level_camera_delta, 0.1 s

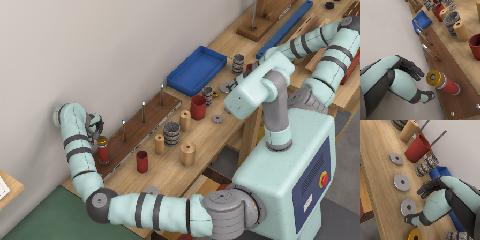R 265 1315 1389, 0 100 0, -100 0 8, 50, tips 12 8 104, 18 70 105, 3 71 105. L -236 1220 1086, 1 100 0, -33 0 -94, 36, tips 14 -14 105, 17 -63 105, 3 -63 105. Base. Camera 1350, 2 72 69, 100 -3 0

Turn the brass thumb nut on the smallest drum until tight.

R500500500500500500501t500500500i500500500m500500500 L504500479500500501496t498497500i500500500m500500500 B500500500
